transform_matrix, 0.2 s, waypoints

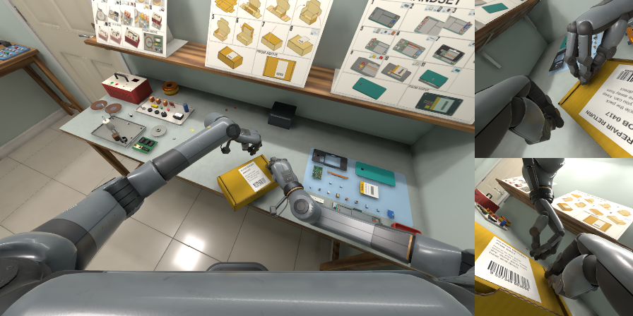R 499 -129 877, 65 18 -74, 70 23 68, 0, tips 16 46 121, 24 53 126, 6 51 124, -13 40 64. L 576 -66 876, 3 -16 -99, -23 96 -16, 0, tips 12 -49 118, 23 -40 120, 6 -55 126, -13 -52 121. Base. Head 0 54. Camera 120 0 1469, 58 0 -81, 0 -100 0
right matrix: -0.292 0.699 0.652 0.499 0.956 0.229 0.183 -0.129 -0.021 0.677 -0.736 0.877; gripper: 0.000; thumb: 0.016 0.046 0.121; index: 0.024 0.053 0.126; middle: 0.006 0.051 0.124; ring: -0.013 0.040 0.064
left matrix: -0.973 -0.229 0.033 0.576 -0.231 0.960 -0.155 -0.066 0.003 -0.159 -0.987 0.876; gripper: 0.000; thumb: 0.012 -0.049 0.118; index: 0.023 -0.040 0.120; middle: 0.006 -0.055 0.126; ring: -0.013 -0.052 0.121
base: 0.000 0.000 0.000
head: 0.000 0.950

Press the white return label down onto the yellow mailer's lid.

right matrix: -0.295 0.709 0.641 0.499 0.955 0.232 0.183 -0.129 -0.018 0.666 -0.746 0.867; thumb: 0.017 0.046 0.121; index: 0.023 0.046 0.124; middle: 0.006 0.047 0.123
left matrix: -0.973 -0.230 0.034 0.578 -0.232 0.960 -0.155 -0.066 0.003 -0.158 -0.987 0.875; gripper: 0.001; thumb: 0.020 -0.075 0.103; index: 0.022 -0.030 0.114; middle: 0.006 -0.040 0.119; ring: -0.013 -0.053 0.121
